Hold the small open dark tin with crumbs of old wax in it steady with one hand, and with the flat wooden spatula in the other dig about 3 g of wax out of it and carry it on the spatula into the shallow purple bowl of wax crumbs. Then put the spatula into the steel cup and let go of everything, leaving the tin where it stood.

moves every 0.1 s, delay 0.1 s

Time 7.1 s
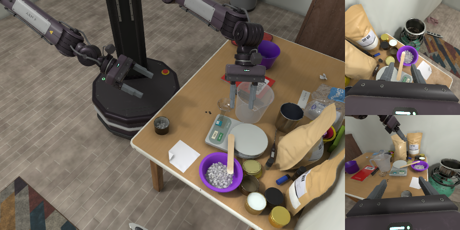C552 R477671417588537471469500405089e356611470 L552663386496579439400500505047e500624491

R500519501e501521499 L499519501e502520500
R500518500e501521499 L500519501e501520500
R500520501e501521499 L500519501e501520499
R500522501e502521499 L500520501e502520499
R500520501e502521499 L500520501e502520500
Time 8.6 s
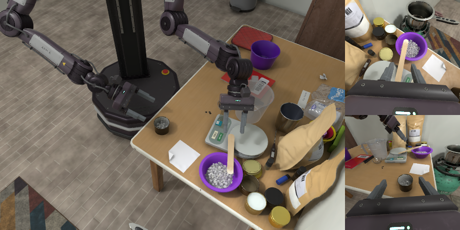C552 R477705417588537471469500405089e355645470 L552697386496579439400500505047e500658491

R500501501 L500502500
hold
hold
hold
R503506499 L500505499497500500500
R507511496 L500511497494501500500
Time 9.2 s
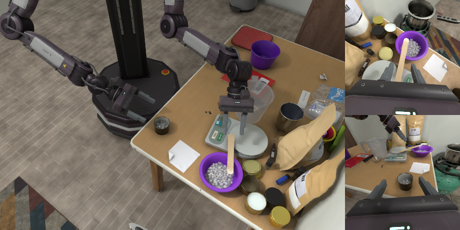C552 R477706417588537471469500405089e355647470 L552698385496579439400500506047e500660491

R511517494 L499518494491501500500
R513522493 L500522492488501500500
R514523492 L501524493488501501500
R515521492 L501522494490501501500
R515516493 L500517496493500500500
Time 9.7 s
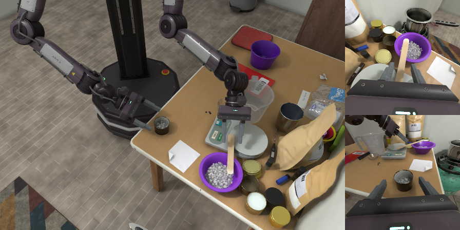C552 R483717414588537471469500405089e366651468 L552709382495567426400500507047e499660491

R514510495 L500513498
R511505497 L500509499499500500500
R507503498 L500504500
hold
hold
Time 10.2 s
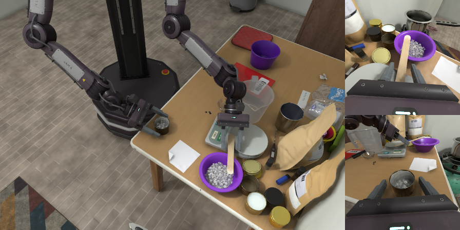C552 R490722411588537471469500405089e375654466 L552716380494562422400500508047e502660491

R499499500500500500467 L499499501500500500460
L499500501500500500460
L500500500500500500460
R500499501 L500499500
hold
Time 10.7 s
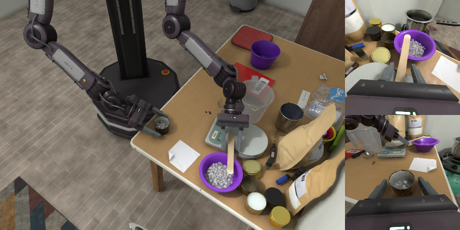C552 R490722410588537471469500405078e376654466 L552716380494562422400500508047e502660491

L499499501500500500467
hold
hold
hold
hold
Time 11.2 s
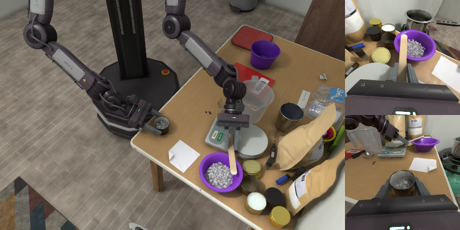C552 R490722411588537471469500405062e376654466 L552716380494562422400500508023e502660491

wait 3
L500499501e512503508
Le521506514
L500499501e523505514
Le523503513
Le524502512
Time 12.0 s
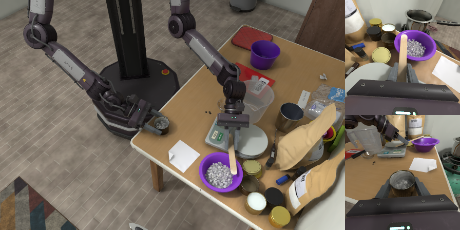C552 R490722411588537471469500405062e376654466 L552716380494562422400500507023e509662496

Le524500511
Le524498510
Le525497509
Le525496508
Le525494507
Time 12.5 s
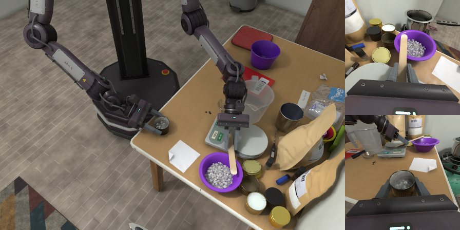C552 R490722411588537471469500405062e376654466 L552716380494562422400500507023e522662503

Le525492505
Le524491504
L499499501e523490503
Le523489502
Le522488500
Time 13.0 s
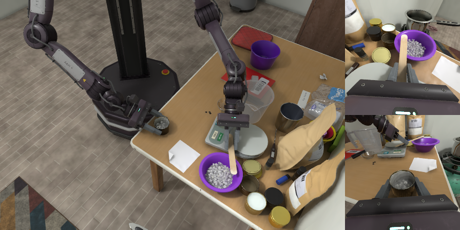C552 R490722411588537471469500405062e376654466 L552716380494562422400500507023e535658507

Le521487499
Le520486497
Le519485496
Le518485495
Le517485494
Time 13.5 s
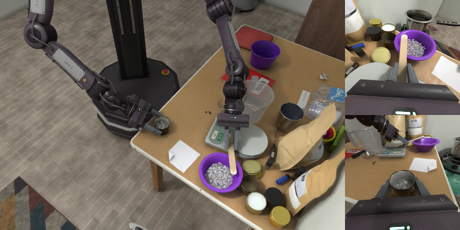C552 R490722411588537471469500405062e376654466 L552716380494562422400500508023e547651507

Le515485493
Le513484492
Le512484491
Le511485491
Le509485490
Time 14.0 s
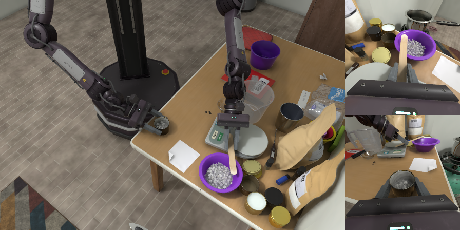C552 R490722411588537471469500405062e376654466 L552716380494562422400500508023e556642504

L499497501e508486491
L499491502502500499500
L497482503504500499500
L495470505506500500500
L492464508508501499500
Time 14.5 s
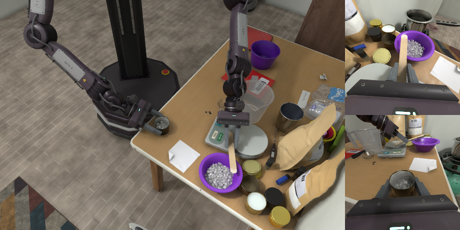C552 R490722411588537471469500405062e376654466 L552712381495564423400501507023e562634502

L489465512511504498500
L483470517515507496500
L477475523519510495500
L474480529522513494500
L472482532523515493500e494487471
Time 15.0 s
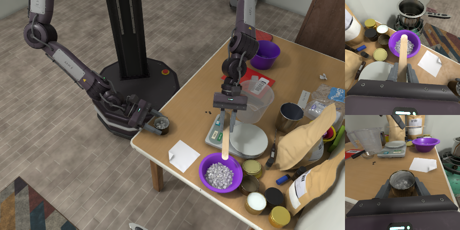C552 R490722411588537471469500405062e376654466 L544696389492581442402503517023e567625501

L471483532524515492500e490484464
L469483530524514492500e485480457
L470485526522513491500e481477455
L472489520518511491500e480470457
L474492515515509492500e479461460
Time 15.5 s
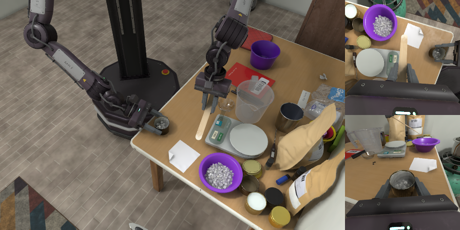C552 R490722411588537471469500405062e376654466 L529687405496598482410504544023e562615483

L475492514514509492500e474456461
L471492515515510490500e461453458
Re502500500 L467492517517511487500e442453455
L466493517518511486500e427459458
L466496516518511486500e417473466
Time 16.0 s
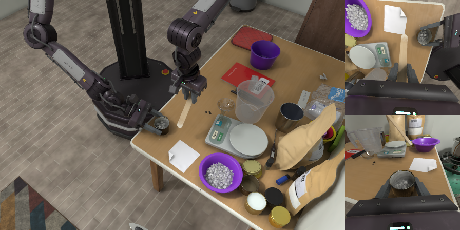C552 R490722411588537471469500405062e376654466 L513683413514598511422504562023e543590461

L469502514515509488500e421489477
L472509511511508490500e428505486
L480515508507506493500e447512493
L489517505504503496500e463511498
L496515503e479508500
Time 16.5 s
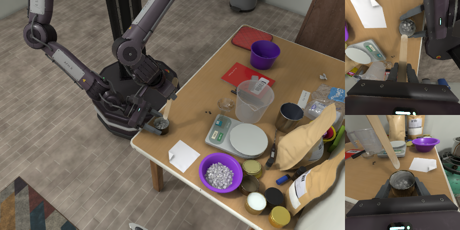C552 R490722411588537471469500405062e376653466 L497686419537587531433502574023e505585450

L499511502500501500500
L501505502
hold
hold
hold
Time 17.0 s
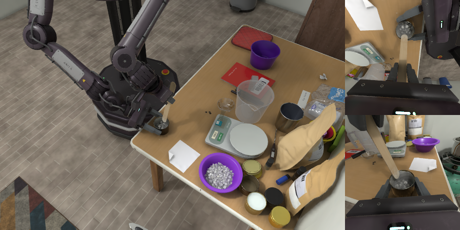C552 R490722411588537471469500405062e375654466 L496691420539586532434502575023e500587449

L500505501
L500510501500501500500
L501515501
L501517501500502500500
L501515501499501501500
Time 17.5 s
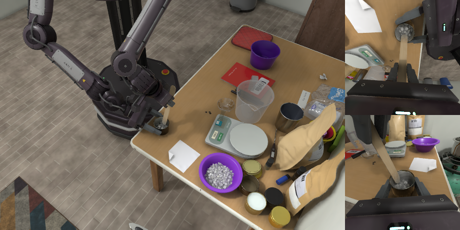C552 R490722411588537471469500405062e375654466 L496697420539586532435502576023e499590449

L500512500497500503500
L501512501492500508500
L501512502487501513500
L502515504484501518500e571496510
L504517505483500519500e577507518
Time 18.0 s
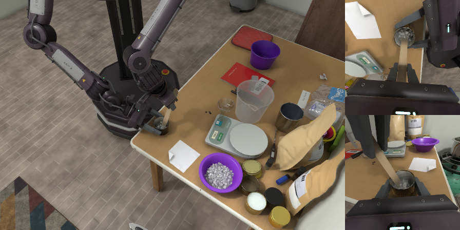C552 R490722410588537471469500405062e375654466 L497703420528594519436504577024e511590450

L505515506484499517500e565508522
L503512504487500514500e549511522
L501508502490500511500e534512518
L499506501493500508500e524511515
L499503501495500505500e516510511
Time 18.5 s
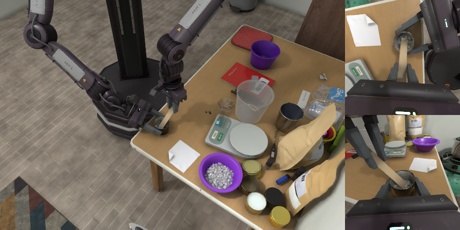C552 R490722411588538471469500405062e376654466 L499710422501600494435505575023e543593461

L501501502496500503500
L502501503495500505500e520509516
L504502504493500508500
L505503506490500511500
L505503506489500512500
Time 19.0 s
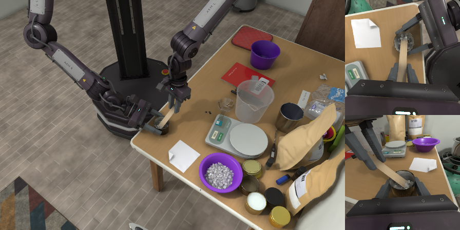C552 R490722411588537471469500405062e376654466 L500711423489598483434506575023e554598470

L504504506489500512500
L503505504489501512500
L503505504488500512500e519516534
L503504504488500512500e516516533
L505500505490500510500
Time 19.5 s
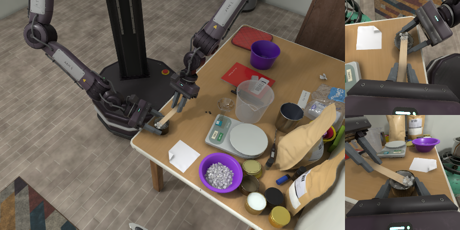C552 R490722411588537471469500405062e376654466 L502714426468587462432507573023e568604488

L505496504493500507500
L503494504496500504500
L502494504498500502500
L500496503499500501500
hold
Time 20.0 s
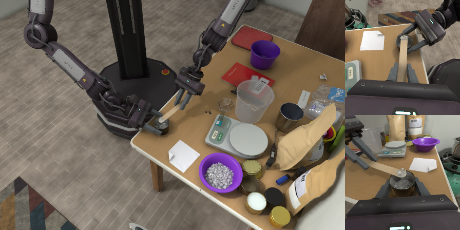C552 R490722411588537471469500405062e376654466 L505712427459579454432507573023e572605498

hold
hold
hold
L501496499
L503491498
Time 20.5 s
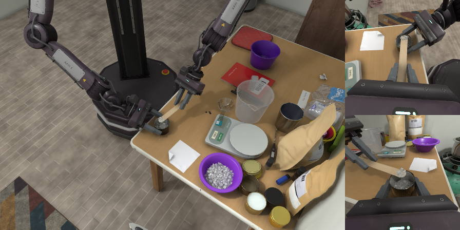C552 R490722411588537471469500405062e376654466 L505712427459579454432507573023e573605499

L505486495500499500500
L508482492
L514484487500498501500
L519487481500496501500
L525492475500494500500
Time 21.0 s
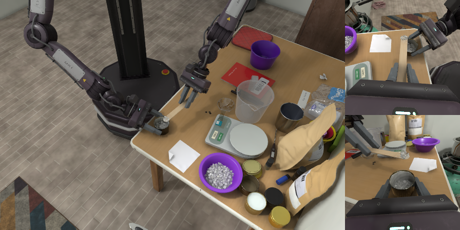C552 R490722411588537471469500405062e376654466 L510704422460579453430507571023e574602502

L531496470500493500500e497497490
L533497467499492500500
L534498467499492500500
L534499468499492500500
L534498468499492500500
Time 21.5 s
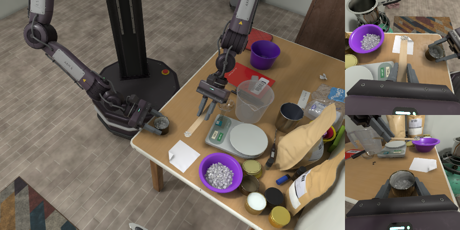C552 R490722411588537471469500405062e376654466 L528703405466578447420506560023e573601498

L533499468500492499500
L531500469502493499500e489502478
L529502471504494497500e486501474
L527503474506495495500e483502471
L521504479508498492500e480502470
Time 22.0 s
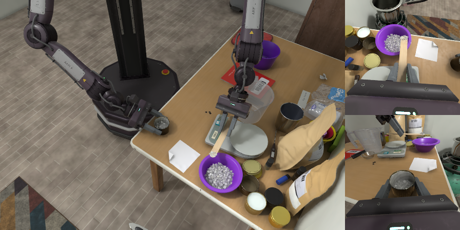C552 R490722411588537471469500405062e376654466 L546704387476581447413507550023e568603488

L515502482509500489500e476498467
L507499487509502485500
L502496492508504482500
L499494495508506480500
L498493495508506479500
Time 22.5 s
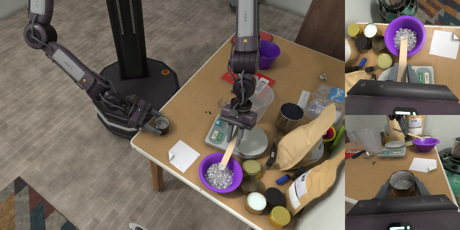C552 R490722411588537471469500405062e376654466 L552704379497592461419520554023e557600472

L497492495507506479500
L497493496507506481500e472504481
L498494498505504486500e478507485
L498497500503503491500e485505491
L499497500501502495500
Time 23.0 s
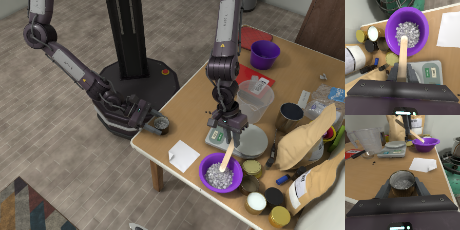C552 R490722411588537471469500405062e376654466 L551701377524593471435538566023e544599461

hold
hold
hold
L498490501503502500500
L496480502506506500500
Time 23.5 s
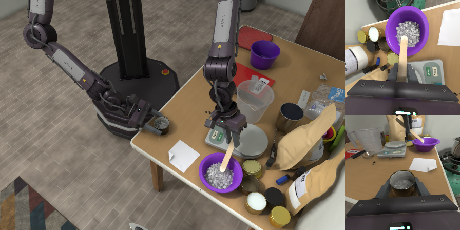C552 R490722411588537471469500405062e376654466 L551701377526592472437538567023e542599461

L488471507509510498500
L479467515512514495500
L467467523515517493500
L458471530517519491500
L453477532516520490500
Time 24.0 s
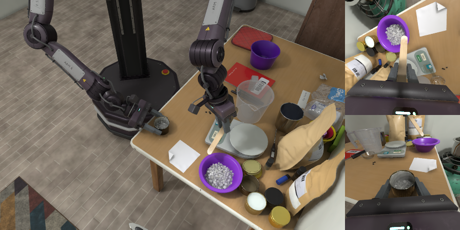C552 R490722411588537471469500405062e376654466 L542686382528595484455527585023e539588459

L452482533515520488500
L450491533513519486500e458487486
L447500532511519484500e445490485
L450505530508518484500e438492488
L455507527506515486500e437495493
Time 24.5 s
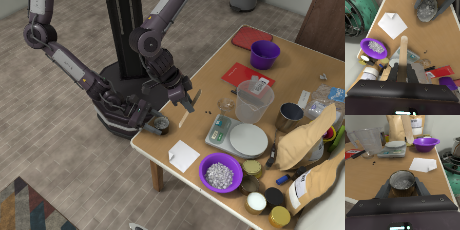C552 R490722411588537471469500405062e376654466 L512680401549587494499507600023e520579452

L464510524504511489500e449503497
L473514519502508492500
L484518513501505496500
L492521507500502498500
L498523503
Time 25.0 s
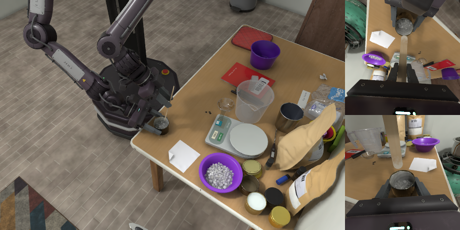C552 R490722411588537471469500405062e376654466 L496687411562578489517501599023e496582450

L500523502500501500500
L502521502
L501518501500500501500
L501514500500500504500
L502510499500500508500
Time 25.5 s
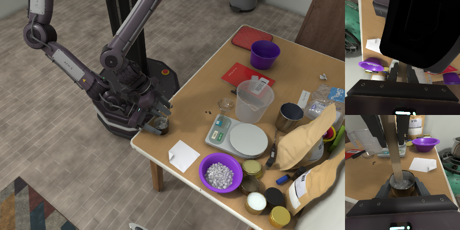C552 R490722411588537471469500405062e376654466 L496699412562578489517500599023e493591450

L504509499502500516500
L504509498503500523500e558492501
L505511498503500526500e570502507
L506514498503500526500e570513513
Re503498499 L506516499502500525500e561517518
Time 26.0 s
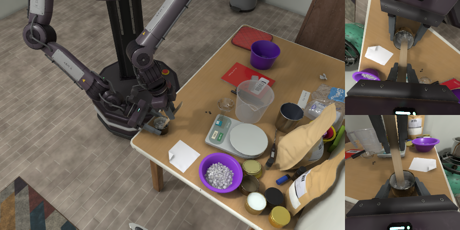C552 R490722411588538471469500405062e375654466 L499703410535593492516502599023e517589451

L505517500501500523500
L504512500501500518500
L500508501501500514500
L499504501501500509500
L500502501501500506500
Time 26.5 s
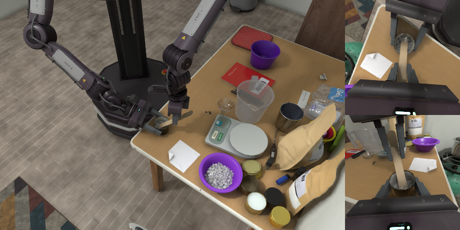C552 R490722411588537471469500405062e375654466 L501710409497600495515505599023e540596459

L503500501501500507500
L505500500501500511500
L506501500501500514500
L506502500502500516500
L506503500502500517500
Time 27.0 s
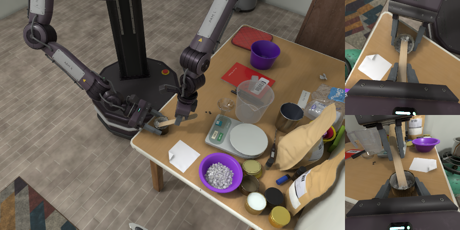C552 R490722411588537471469500405062e375654466 L504712409476597498514506599023e548598464

L505504501502500517500
L504504501502500517500
L504504500502500516500
L506500500501499514500
L506496500501499511500
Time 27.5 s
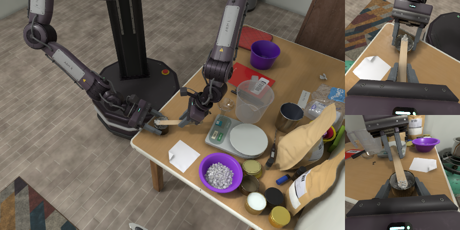C552 R490722411588537471469500405062e375654466 L507714409446584502512506599023e552606469

L505494500500500506500
L503493500500500502500
L502494501
hold
hold
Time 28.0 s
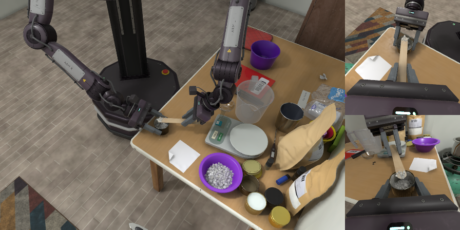C552 R490722411588537471469500405062e375654466 L509712409440580502511507599023e554607471

hold
hold
L501496500500500501500
L503491498499499501500
L506485496499497501500
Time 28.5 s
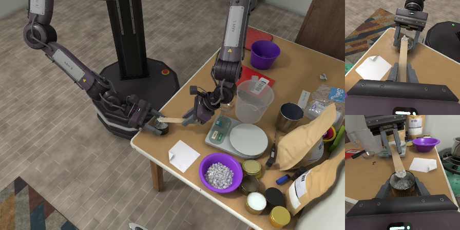C552 R490722411588537471469500405062e375654466 L510711408439579501511507599023e554607471

L508481496499496502500
L511482494499492502500
L514486491499488501500
L518492489500484501500e510500512
L521497488500480501500e511504515
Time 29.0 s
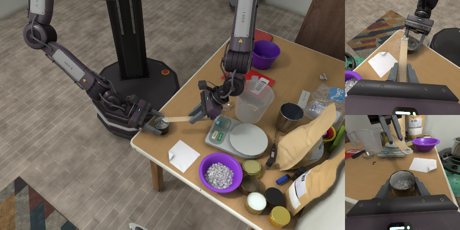C552 R490722411588537471469500405062e375654466 L516702404438578490495509599023e560604477

L522498487499478500500e512507517
L523499487499478500500e510506516
L523498486499478500500
L522499487500478500500
L523499487500477500500
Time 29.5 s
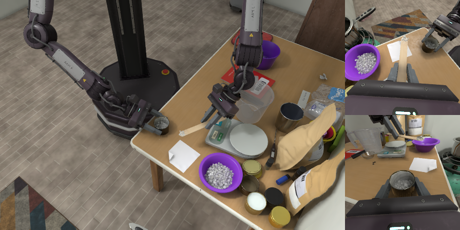C552 R490722411588537471469500405062e376654466 L529702397447577465454509589023e566606486

L524498487499478500500
L524498488500478500500
L524499488500478500500
L523501485502481498500
L522504483505484496500
